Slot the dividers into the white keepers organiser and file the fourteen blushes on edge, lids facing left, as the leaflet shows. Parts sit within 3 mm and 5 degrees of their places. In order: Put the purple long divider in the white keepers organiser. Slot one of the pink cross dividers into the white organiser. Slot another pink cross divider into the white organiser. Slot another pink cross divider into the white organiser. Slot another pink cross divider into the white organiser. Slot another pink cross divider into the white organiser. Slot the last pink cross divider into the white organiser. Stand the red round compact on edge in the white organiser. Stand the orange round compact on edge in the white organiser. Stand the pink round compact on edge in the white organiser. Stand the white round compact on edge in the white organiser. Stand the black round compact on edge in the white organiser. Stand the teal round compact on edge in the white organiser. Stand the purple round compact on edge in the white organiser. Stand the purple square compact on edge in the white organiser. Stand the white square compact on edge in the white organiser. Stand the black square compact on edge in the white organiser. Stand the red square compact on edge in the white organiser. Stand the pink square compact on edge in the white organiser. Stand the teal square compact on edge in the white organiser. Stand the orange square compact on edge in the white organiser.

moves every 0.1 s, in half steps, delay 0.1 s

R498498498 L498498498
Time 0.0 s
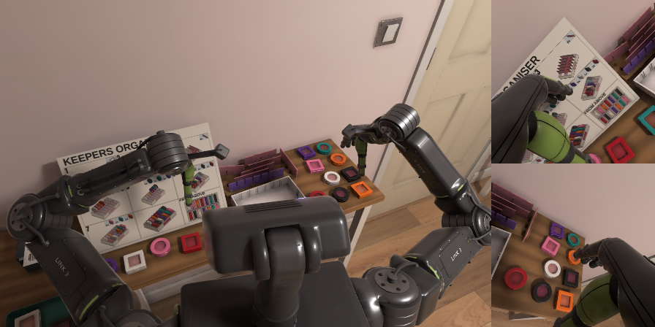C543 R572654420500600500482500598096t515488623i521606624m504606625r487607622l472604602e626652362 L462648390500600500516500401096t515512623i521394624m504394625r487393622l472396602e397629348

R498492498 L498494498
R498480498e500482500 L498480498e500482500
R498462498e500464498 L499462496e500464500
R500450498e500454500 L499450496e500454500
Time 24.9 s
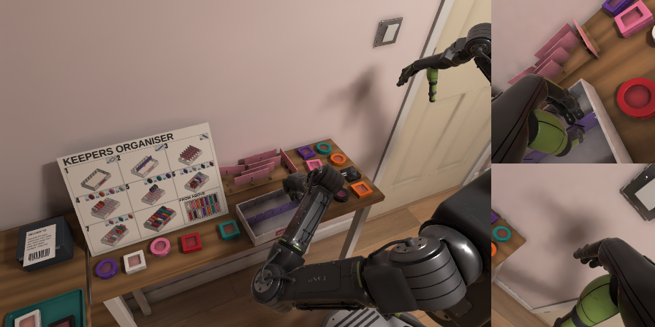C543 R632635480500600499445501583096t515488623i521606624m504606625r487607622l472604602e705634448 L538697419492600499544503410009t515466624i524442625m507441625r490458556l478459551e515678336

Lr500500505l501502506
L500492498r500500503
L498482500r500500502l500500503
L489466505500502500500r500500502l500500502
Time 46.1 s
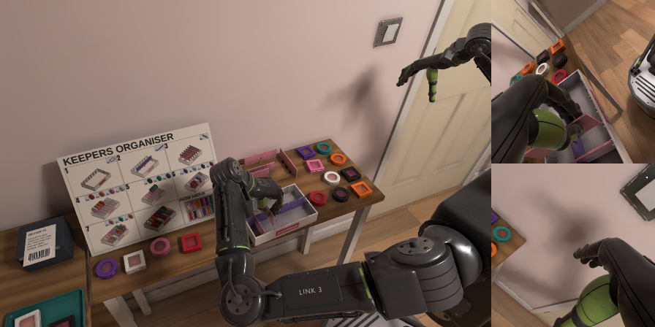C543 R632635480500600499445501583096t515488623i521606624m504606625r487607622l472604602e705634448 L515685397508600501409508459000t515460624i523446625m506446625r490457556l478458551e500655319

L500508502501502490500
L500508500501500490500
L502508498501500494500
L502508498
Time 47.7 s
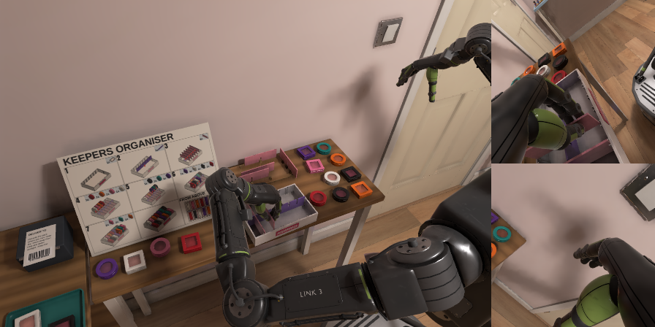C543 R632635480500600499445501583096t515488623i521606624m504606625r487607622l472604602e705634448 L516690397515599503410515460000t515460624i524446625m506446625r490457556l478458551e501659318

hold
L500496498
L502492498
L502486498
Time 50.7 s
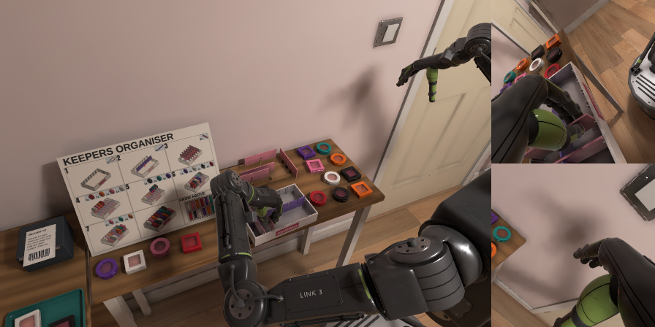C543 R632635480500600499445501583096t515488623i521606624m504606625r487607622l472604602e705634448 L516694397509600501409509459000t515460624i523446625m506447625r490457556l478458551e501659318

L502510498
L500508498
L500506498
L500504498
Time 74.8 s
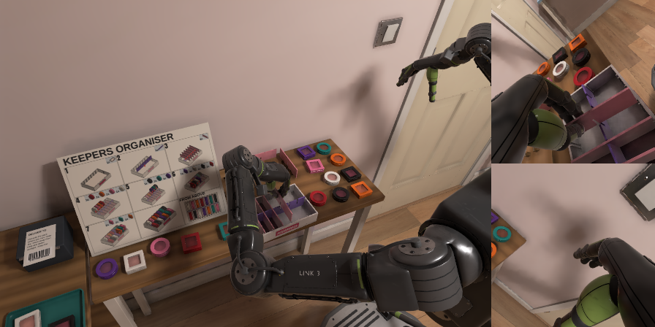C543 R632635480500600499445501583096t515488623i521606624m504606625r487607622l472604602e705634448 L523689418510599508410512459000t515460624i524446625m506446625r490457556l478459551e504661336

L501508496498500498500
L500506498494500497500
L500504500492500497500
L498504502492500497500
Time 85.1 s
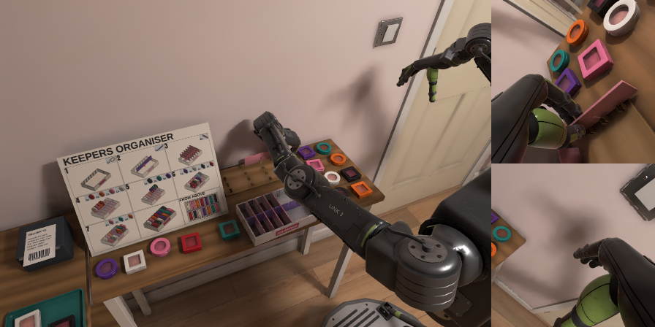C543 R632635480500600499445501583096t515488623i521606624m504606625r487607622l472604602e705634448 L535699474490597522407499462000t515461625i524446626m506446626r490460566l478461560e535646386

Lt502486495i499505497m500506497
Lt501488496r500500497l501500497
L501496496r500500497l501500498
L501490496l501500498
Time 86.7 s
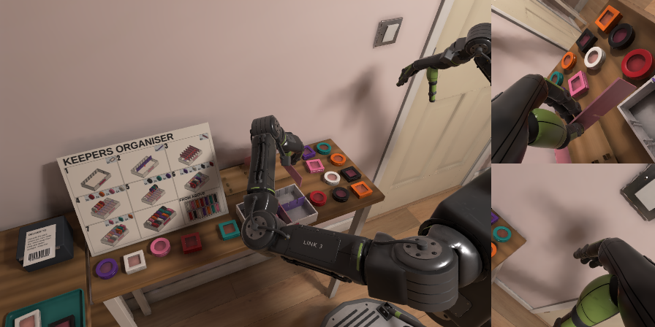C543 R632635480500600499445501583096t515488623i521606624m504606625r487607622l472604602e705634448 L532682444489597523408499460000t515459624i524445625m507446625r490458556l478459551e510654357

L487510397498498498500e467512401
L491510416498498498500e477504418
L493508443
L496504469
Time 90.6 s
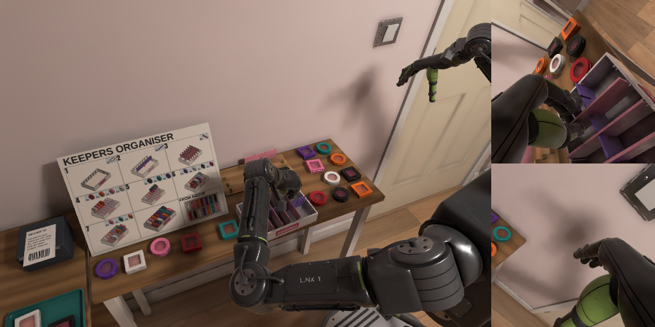C543 R632635480500600499445501583096t515488623i521606624m504606625r487607622l472604602e705634448 L529696422493596526409504460000t515459625i524445625m506446625r489457556l478458551e504663329

L500508498
L500506498
hold
hold
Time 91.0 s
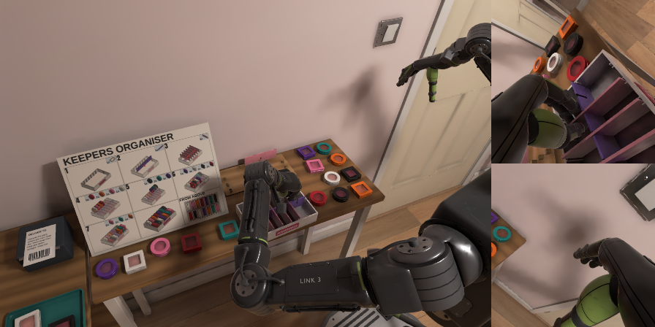C543 R632635480500600499445501583096t515488623i521606624m504606625r487607622l472604602e705634448 L529698422493596526409504460000t515459625i524445625m506446625r489457556l478458551e504664329

Lt501489496i499504499
Lt501495498i499502499m500503498
Lt500501500i500500499m500499500
Lt500502500i500498500m500498500
Lt500504500i500496500m500496500
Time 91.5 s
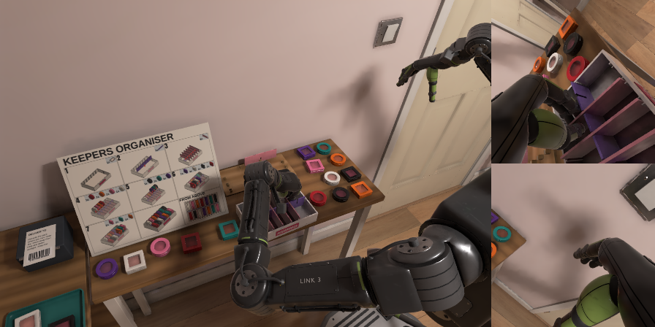C543 R632635480500600499445501583096t515488623i521606624m504606625r487607622l472604602e705634448 L529698422493596526409504460000t515460625i524445625m507445625r489457556l478458551e504664329

Lt500506500i500494501m500495500r500502502l500501502
Li500496501r500501504l500501503
Lt500503500i500499500m500498500r501503505l501502505
Lr500501506l501501503
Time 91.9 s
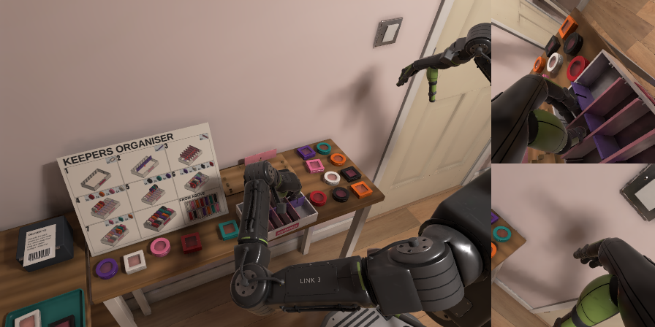C543 R632635480500600499445501583096t515488623i521606624m504606625r487607622l472604602e705634448 L529698422493596526409504460011t515466625i524439625m507440625r490459558l478459553e504664329

L498494498r500500504l501502504
L498488498r500499503
L497476504500498498500r500500502l501501503
L497462510m500501500r500500503
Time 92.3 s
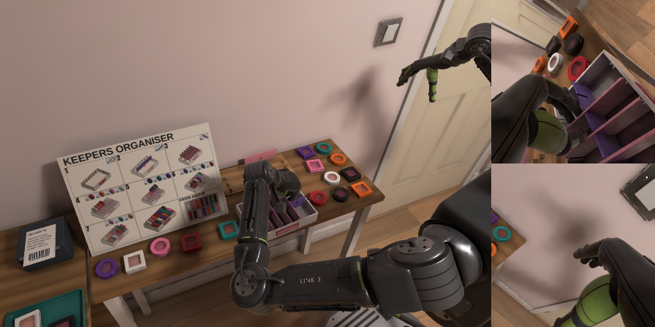C543 R632635480500600499445501583096t515488623i521606624m504606625r487607622l472604602e705634448 L528697422493596526409504460011t515466625i524440625m507440625r490459563l478461557e504663329

L494464517503490496500r500500502
L489478523507476493500t500499500r500500501
L486492530510468489500i500501501
L485496534510466489500i500500501
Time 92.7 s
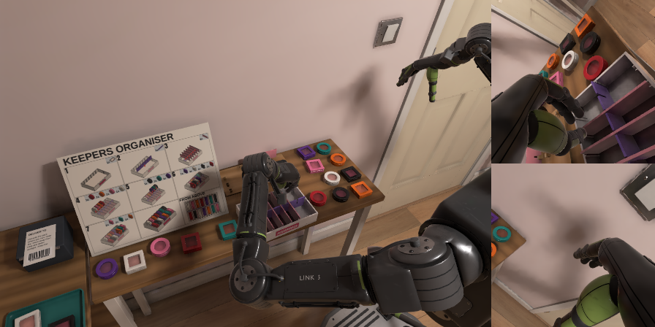C543 R632635480500600499445501583096t515488623i521606624m504606625r487607622l472604602e705634448 L527691426494596527413508452011t515466625i524440625m507441625r490459566l479461559e504662331

L485494538509468491500i500501500
L485496538509468491500
L483496538511466489500
L483496538511466489500t500499500m500501500
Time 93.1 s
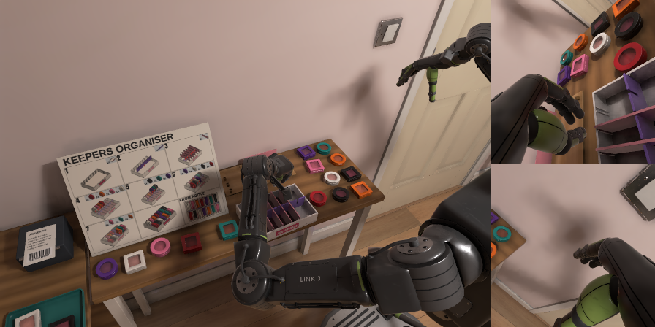C543 R632635480500600499445501583096t515488623i521606624m504606625r487607622l472604602e705634448 L523690434494595532429518432009t515466625i524441625m507441625r490460566l479461559e505664331

L483494538510468489500
L485494538509468491500e507508511
L485496536511466491500e507508511
L485496538511466489500
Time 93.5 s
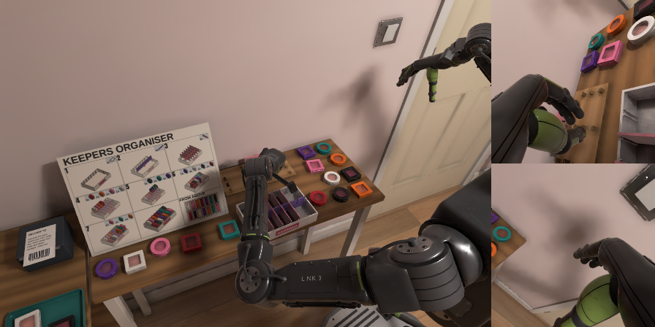C543 R632635480500600499445501583096t515488623i521606624m504606625r487607622l472604602e705634448 L520689443493593537449528419008t515465625i524441625m507442625r490460566l479461559e507667333

L483496538510468489500
L483494538509466491500
L485494538509466491500
L485494538509466491500
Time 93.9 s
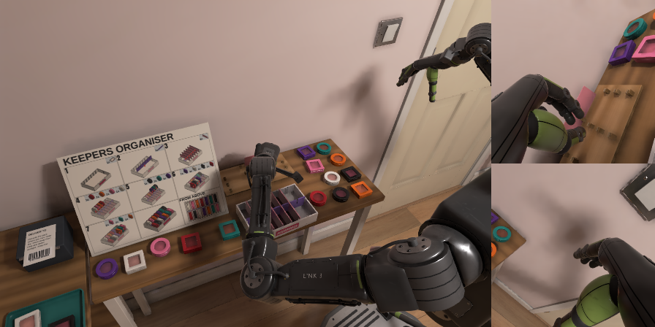C543 R632635480500600499445501583096t515488623i521606624m504606625r487607622l472604602e705634448 L516689452490591541474537411008t515465625i524441625m507442625r490460566l479461559e510670337

L483496538509468491500
L485496538511468489500
L485494538511466489500
L485494538509466491500
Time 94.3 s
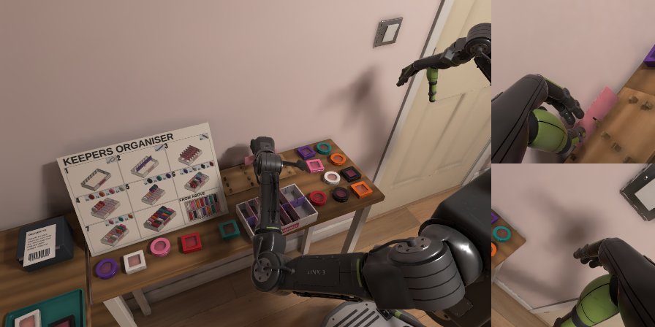C543 R632635480500600499445501583096t515488623i521606624m504606625r487607622l472604602e705634448 L512688461487589544499545411008t515465625i524441625m507442625r490460566l479461559e516675344

L485496538509468491500
L483496536509468491500
L486496526507474493500
L492496517504484497500
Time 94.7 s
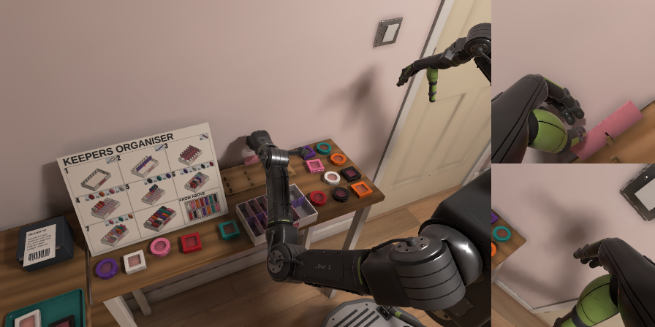C543 R632635480500600499445501583096t515488623i521606624m504606625r487607622l472604602e705634448 L508688470483587547525550417008t515465625i524441625m507442625r490460566l479461559e526679354

L495496507502490498500
hold
hold
hold
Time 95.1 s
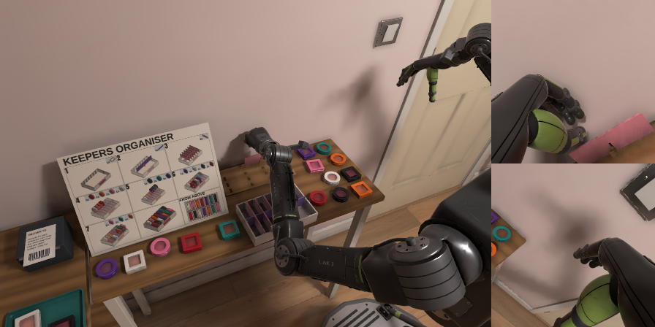C543 R632635480500600499445501583096t515488623i521606624m504606625r487607622l472604602e705634448 L507687473481586547533550420008t515465625i524441625m507442625r490460566l479461559e529680357

L499504496
L499512496
L497524494500500502500
L495530491
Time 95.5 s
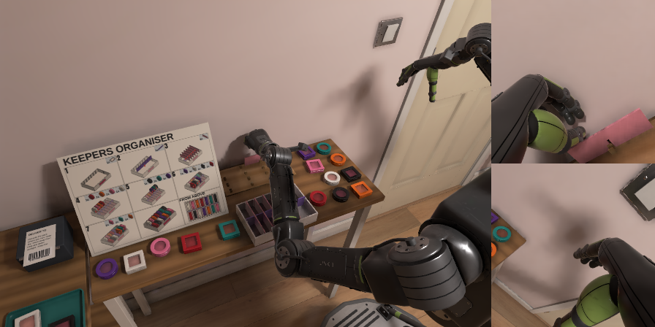C543 R632635480500600499445501583096t515488623i521606624m504606625r487607622l472604602e705634448 L507689472481586547533551420008t515465625i524441625m507442625r490460566l479461559e530681357

L495530491502500502500
L497526494
L499520496
L500518498
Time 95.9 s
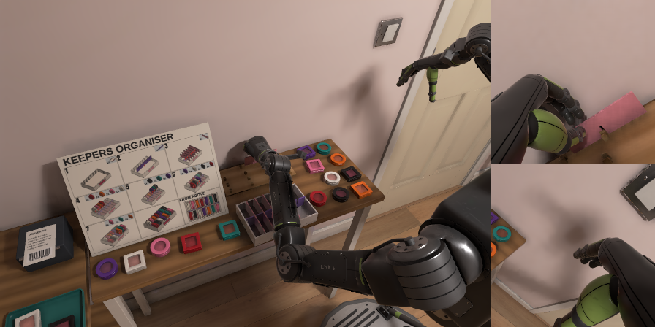C543 R632635480500600499445501583096t515488623i521606624m504606625r487607622l472604602e705634448 L506696471480586547532551420008t515465625i524441625m507442625r490460566l479461559e531683355

L500514498
L500508498
hold
hold
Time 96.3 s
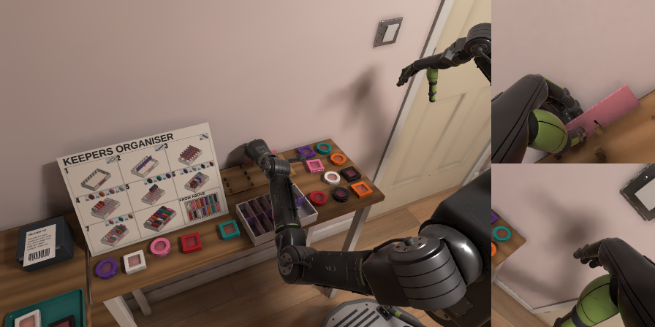C543 R632635480500600499445501583096t515488623i521606624m504606625r487607622l472604602e705634448 L506699471479586547532551420008t515465625i524441625m507442625r490460566l479461559e532684354

Lt500495500i500505500m500505500
hold
Lt500495500i500505500m500505500
Lt500499500i500504500m500501500
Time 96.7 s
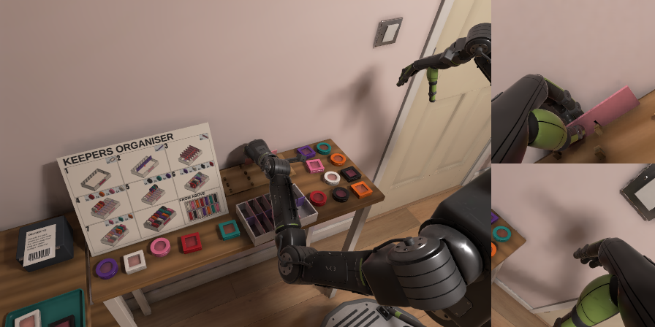C543 R632635480500600499445501583096t515488623i521606624m504606625r487607622l472604602e705634448 L506699471480586547532551420002t515462625i524445626m507445626r490460566l479461559e532684354

Lt500494498i499502499m499502499
Lt501490496i499503498m499504497r500500497l500499498
Lt501487495i498503498m499505497l501500497
Li499504498r500500497l501500497
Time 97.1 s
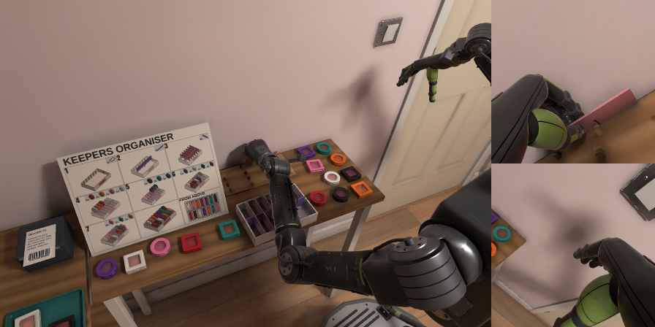C543 R632635480500600499445501583096t515488623i521606624m504606625r487607622l472604602e705634448 L506699471480586547532551420000t515460624i524446625m506446625r490459564l479461558e532684354

Li499505498m500505498r500500497l501500497
Li499506498r500500497
Lr500500497l500500498
Lr500500497l500500498
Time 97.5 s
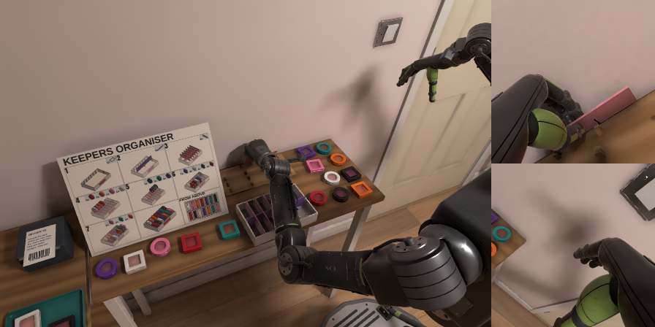C543 R632635480500600499445501583096t515488623i521606624m504606625r487607622l472604602e705634448 L506699471480586547532551420000t515460624i524446625m506446625r490460561l479461555e532684354

L501492496
L501484494
L501468492i499505498r500499498l500499499
L501454492
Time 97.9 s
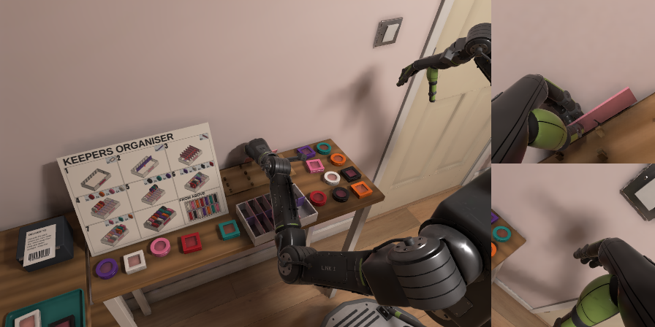C543 R632635480500600499445501583096t515488623i521606624m504606625r487607622l472604602e705634448 L507697471480586547532551420000t515460624i524446625m506446625r490460558l479461553e532684354

L504442488
L508438483498504500500r499499499l500499499
L511454477492518501500
L514476472487530504500
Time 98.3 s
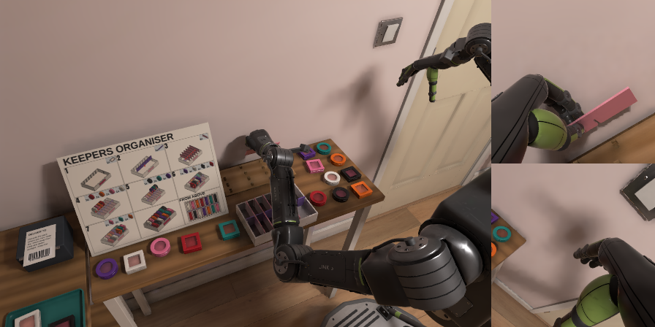C543 R632635480500600499445501583096t515488623i521606624m504606625r487607622l472604602e705634448 L508685469481586547530551419000t515460624i524446625m506446625r490458557l478459552e529682354

L517490466487534504500r500499499l500499499
L519492462487534504500
L519492460487534504500
L522492458488536502500
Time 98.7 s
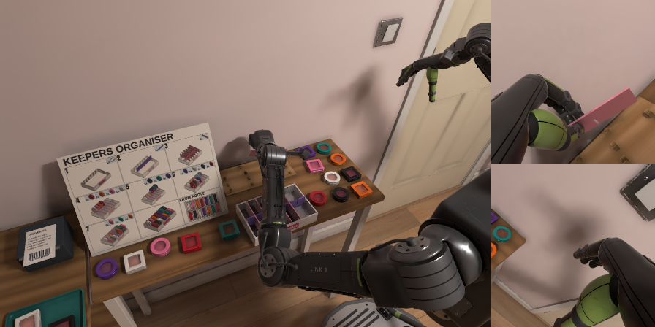C543 R632635480500600499445501583096t515488623i521606624m504606625r487607622l472604602e705634448 L512683461488590542506543410000t515460624i524446625m506446625r490458556l478458551e519676348

L521492460488536502500
L521494460485536504500
L521494460485536504500
L521496460488534502500
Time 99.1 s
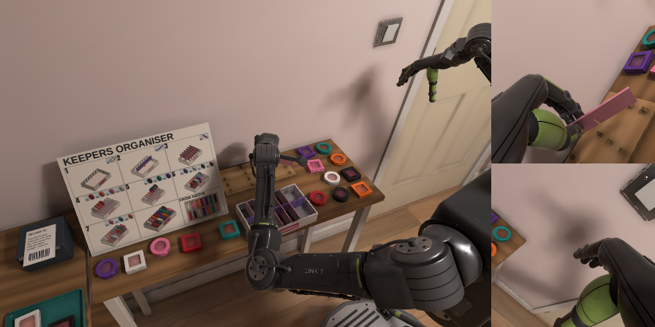C543 R632635480500600499445501583096t515488623i521606624m504606625r487607622l472604602e705634448 L517682453495594535480533408000t515460624i524446625m506446625r490458556l478458551e512670343

L519496460488534502500
L521496460485534504500
L521498462487534504500
L523500463487536504500
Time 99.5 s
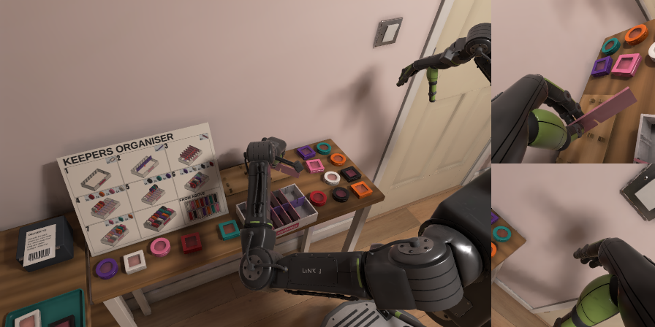C543 R632635480500600499445501583096t515488623i521606624m504606625r487607622l472604602e705634448 L522681444500596526456524413000t515460624i524446625m506446625r490458556l478458551e508666341

L521502460485536504500
L521500460485534504500
L521502460487534504500
L521504462487534504500
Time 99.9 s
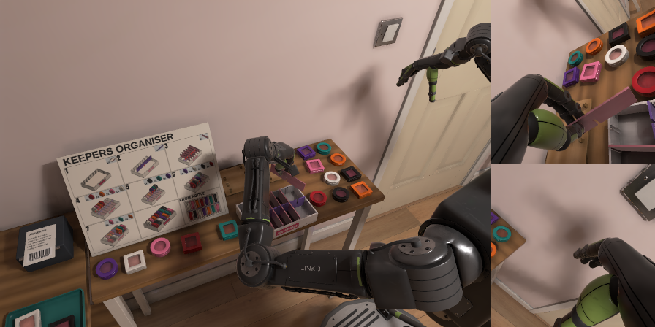C543 R632635480500600499445501583096t515488623i521606624m504606625r487607622l472604602e705634448 L527682436502599516434514426000t515460624i524446625m506446625r490458556l478458551e507663342

L523504463485534504500
L523504463485534504500
L521502462488532502500
L521502466490530503500
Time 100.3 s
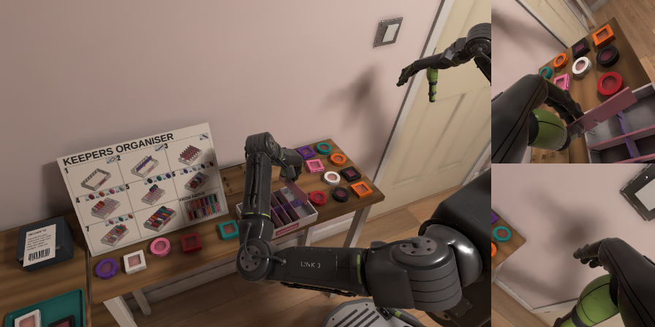C543 R632635480500600499445501583096t515488623i521606624m504606625r487607622l472604602e705634448 L532684428501600506417505445000t515460624i524446625m506446625r490458556l478458551e507661343

L516502474492524503500
L510500483494514501500
L505500491496506501500
hold
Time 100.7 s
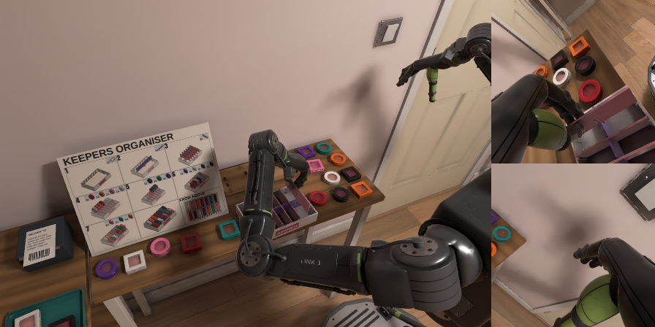C543 R632635480500600499445501583096t515488623i521606624m504606625r487607622l472604602e705634448 L535684423500600501409501458000t515460624i524446625m506446625r490458556l478458551e507661345

hold
hold
L498498498500500498500
L498498498502500498500
L496502497504500497500
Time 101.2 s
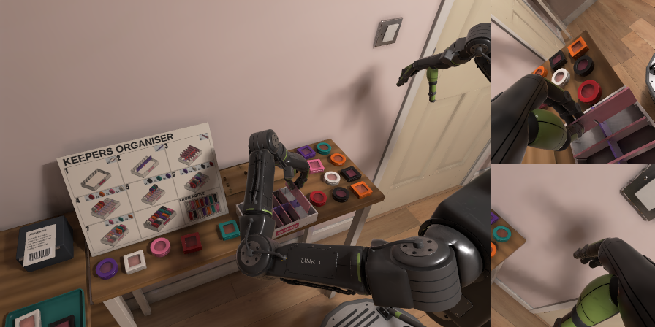C543 R632635480500600499445501583096t515488623i521606624m504606625r487607622l472604602e705634448 L535684423501600500409501458000t515460624i524446625m506446625r490458556l478458551e507660345

L494504497507500495500
L492506497507502493500
L492506497507502493500
L492506497507500495500
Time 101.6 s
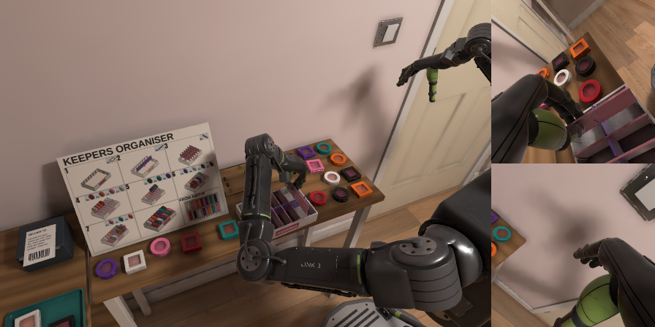C543 R632635480500600499445501583096t515488623i521606624m504606625r487607622l472604602e705634448 L534686423505600505409506459000t515460624i524446625m506446625r490458556l478458551e507662343

L494506497505500495500
L496508497504500497500
L498508498
L501508496
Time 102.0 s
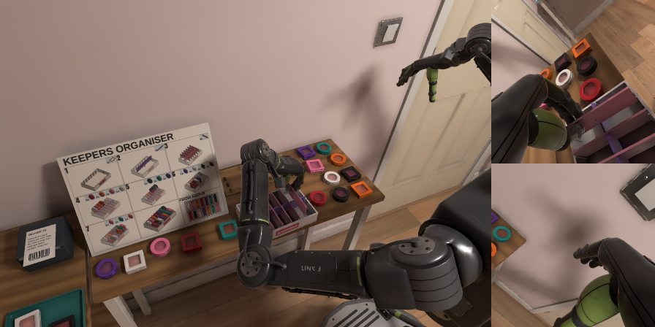C543 R632635480500600499445501583096t515488623i521606624m504606625r487607622l472604602e705634448 L533688423508599508409510459000t515460624i524446625m506446625r490458556l478458551e507664341

L503508496
L501506496498500500500
L500504498496500497500
L500504500494500497500
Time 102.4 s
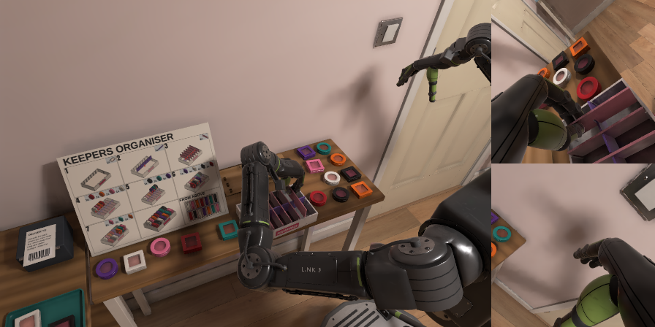C543 R632635480500600499445501583096t515488623i521606624m504606625r487607622l472604602e705634448 L533689423508599507409510459000t515460624i524446625m506446625r490458556l478458551e507665341

L498506502492500497500
L498508502492500497500
L500508500t500490496m499506497r500499500
L500508498
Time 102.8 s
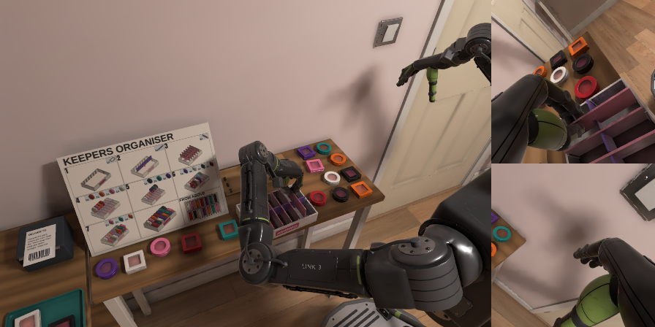C543 R632635480500600499445501583096t515488623i521606624m504606625r487607622l472604602e705634448 L533691423510599502410510459000t515460624i524446625m506446625r490458556l478458551e508664343

L500510498
L498510498
L498510498
L500498498
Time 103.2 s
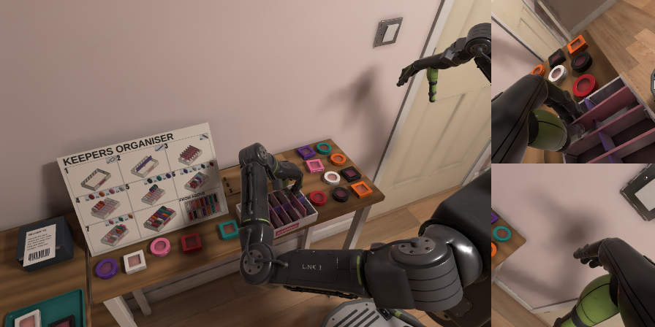C543 R632635480500600499445501583096t515488623i521606624m504606625r487607622l472604602e705634448 L533693423510599502410511459000t515460624i524446625m506447625r490457556l478458551e509665343

hold
hold
hold
hold
hold
